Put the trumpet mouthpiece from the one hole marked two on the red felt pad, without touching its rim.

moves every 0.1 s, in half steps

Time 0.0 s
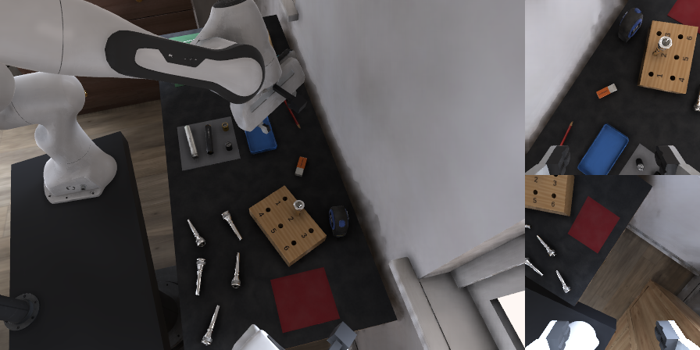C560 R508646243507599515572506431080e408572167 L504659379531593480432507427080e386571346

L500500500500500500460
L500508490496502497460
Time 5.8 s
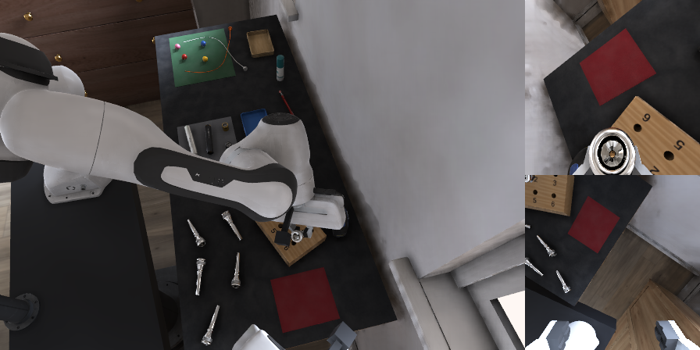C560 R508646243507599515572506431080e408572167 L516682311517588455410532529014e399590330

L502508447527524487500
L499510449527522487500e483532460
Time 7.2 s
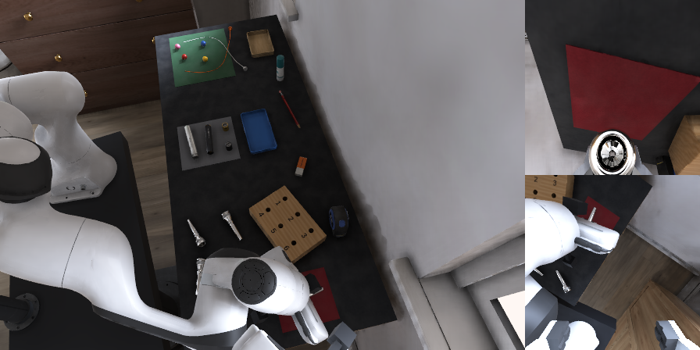C560 R508646243507599515572506431080e408572167 L517701281537593508460507592014e390619309

L501534494522520490500
L500524498514514492500
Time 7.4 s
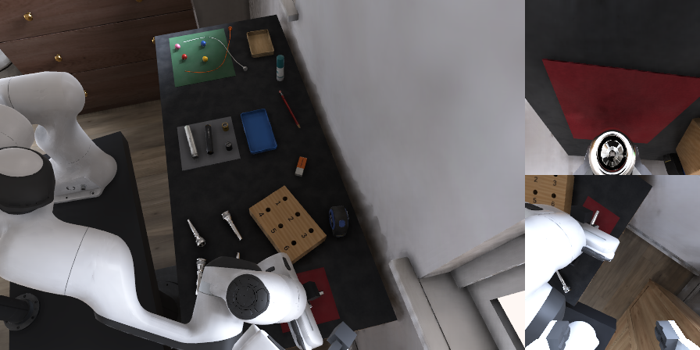C560 R508646243507599515572506431080e408572167 L517704281541590513467501594014e389624307

L500512500507506495500
hold
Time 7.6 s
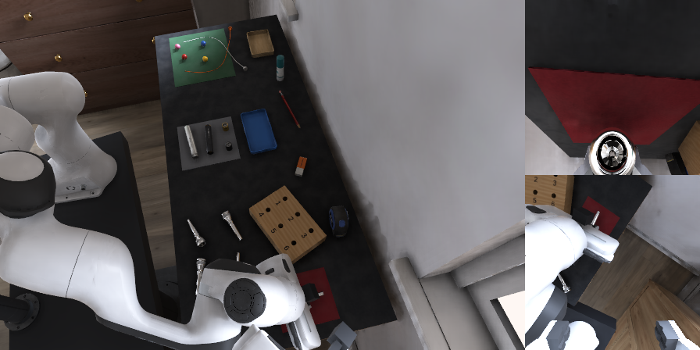C560 R508646243507599515572506431080e408572167 L517705281542590514469500595014e389625307

hold
hold
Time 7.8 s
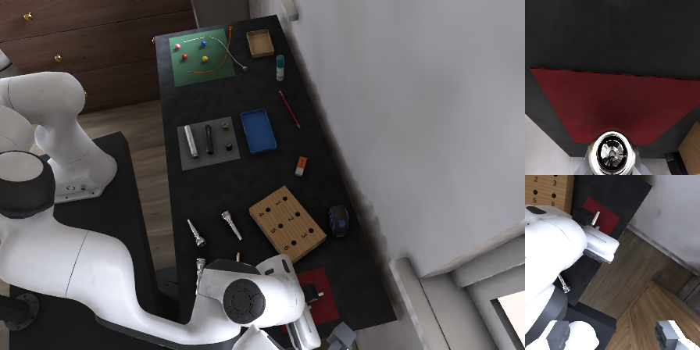C560 R508646243507599516572506431080e408572167 L517705281542590514469500595014e389625307

L500516502
L500530502
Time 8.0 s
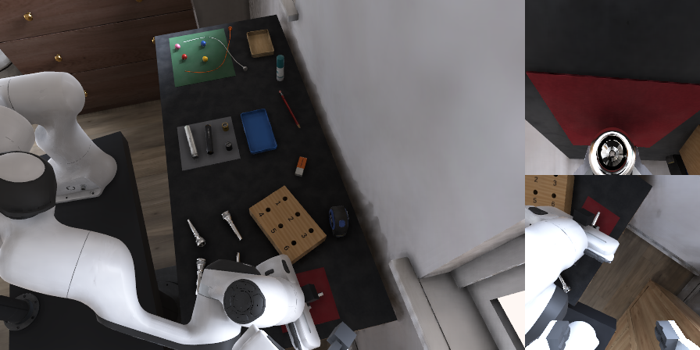C560 R508646243507599516572506431080e408572167 L517707281542590514468500595014e389626307

L499530504
L500514500
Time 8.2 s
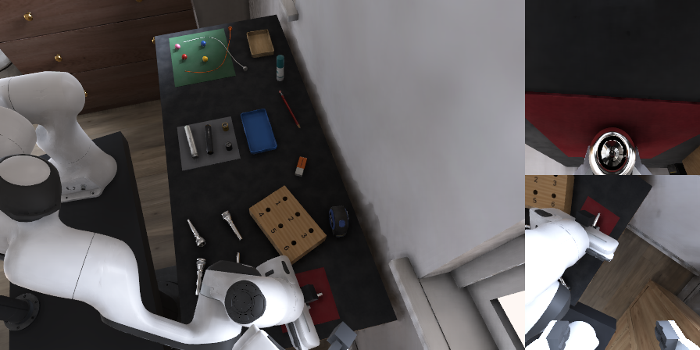C560 R508646243507599516572506431080e408572167 L517710281542590514468500595014e390628307

L500504498
hold
hold
L500504500500500500526
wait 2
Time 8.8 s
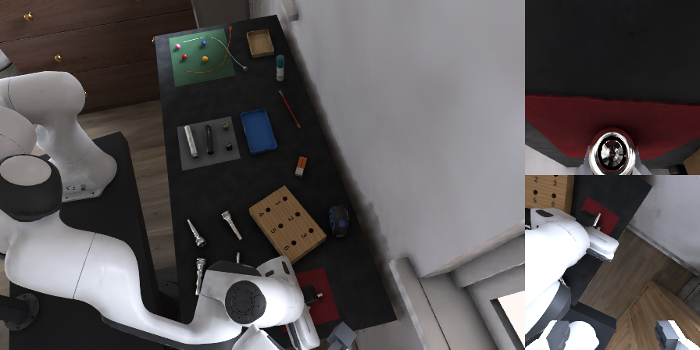C560 R508646243507599516572506431080e408572167 L517710281542590514468500595014e390628307

hold
hold
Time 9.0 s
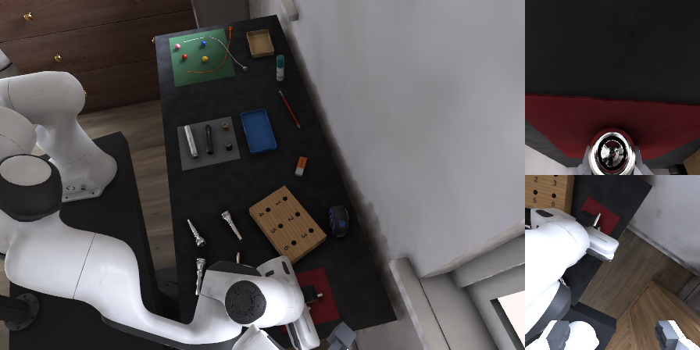C560 R508646243507599516572506431080e408572167 L517710281542590514468500595027e390628307

L500502502
hold
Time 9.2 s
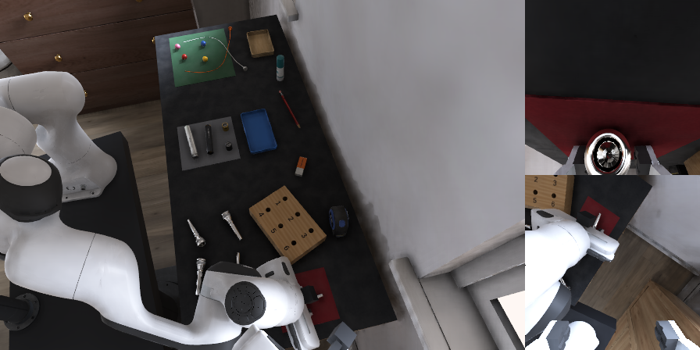C560 R508646243507599516572506431080e408572167 L517710281542590514468500595040e390628307

hold
L496494499500500500540
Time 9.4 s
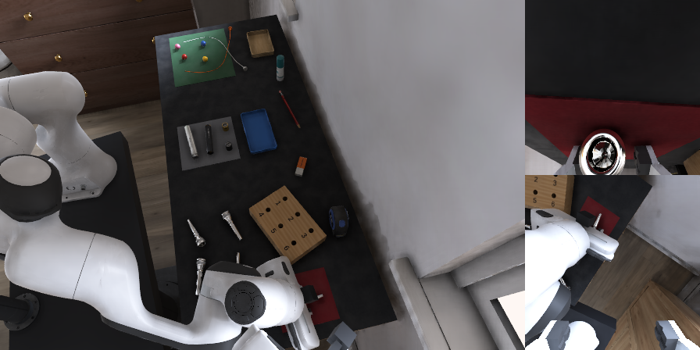C560 R508646243507599516572506431080e408572167 L517710281542590514468500595040e390628307

L488478498
L477448492498502502500e471466494
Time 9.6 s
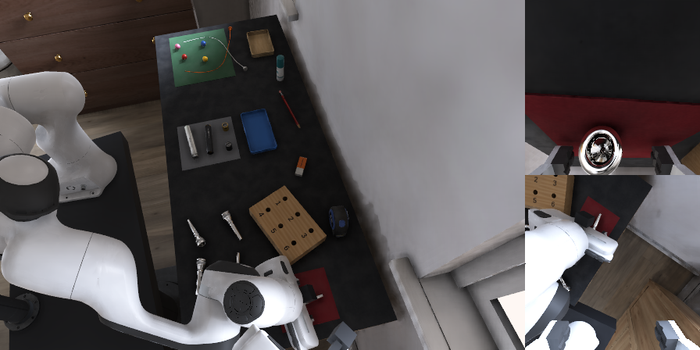C560 R508646243507599516572506431080e408572167 L516708281542590514468500595080e389626306

L464420487497500504500
L456404484499500508500
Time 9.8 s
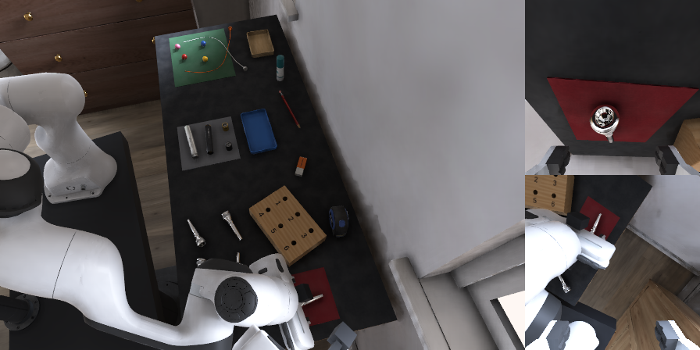C560 R508646243507599516572506431080e408572167 L512700280541590512469501595080e384621306

L456406484498500510500
L473442493
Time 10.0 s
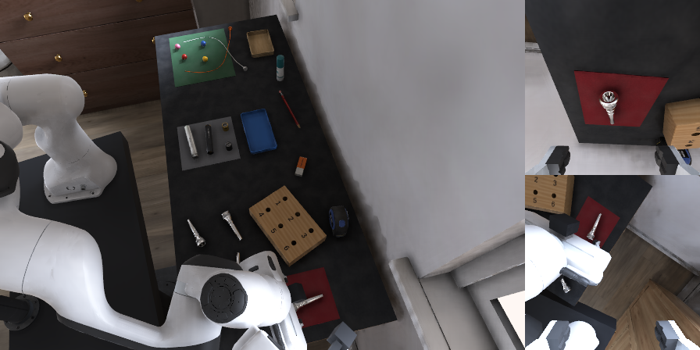C560 R508646243507599516572506431080e408572167 L508690278538592511469501595080e380613307

L490480498501498504500
hold
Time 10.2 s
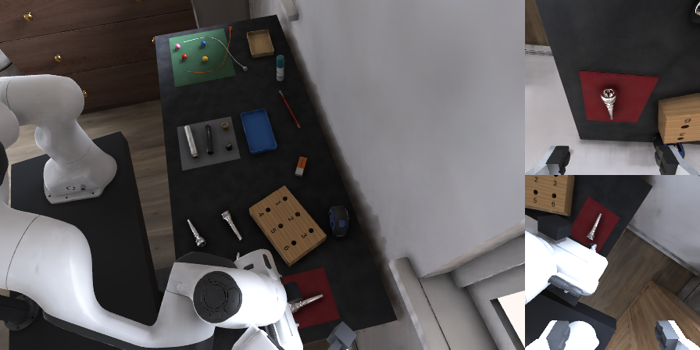C560 R508646243507599516572506431080e408572167 L506688277537592512469500595080e379611307

hold
hold
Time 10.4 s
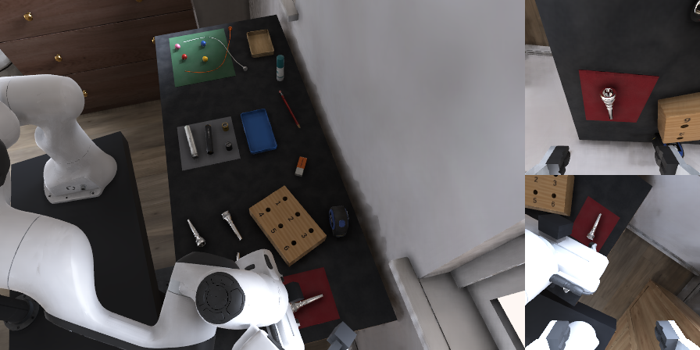C560 R508646243507599516572506431080e408572167 L506687278536592512468500595080e379611307

hold
hold
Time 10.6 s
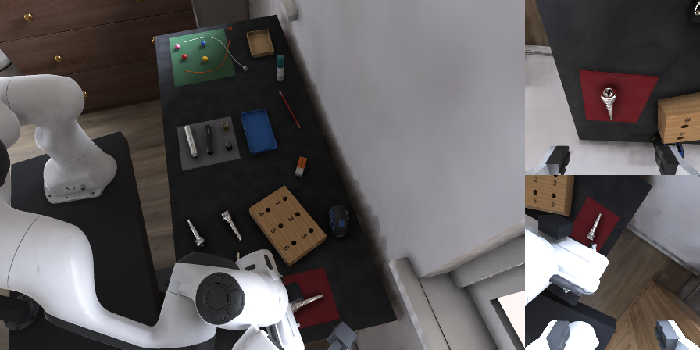C560 R508646243507599516572506431080e408572167 L506687278536592512468500595080e379611307

hold
hold
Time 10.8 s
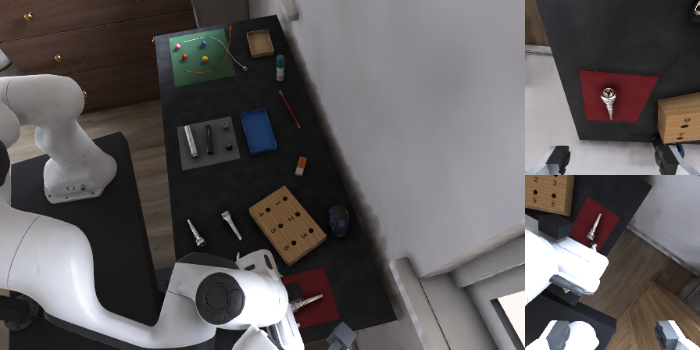C560 R508646243507599516572506431080e408572167 L506687278536592512468500595080e379611307

hold
hold
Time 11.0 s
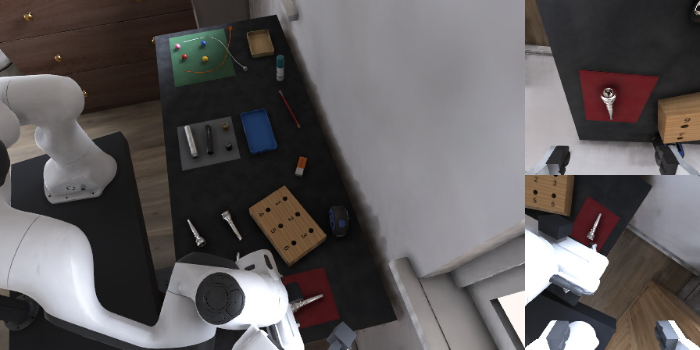C560 R508646243507599516572506431080e408572167 L506687278536592512468500595080e379611307

done
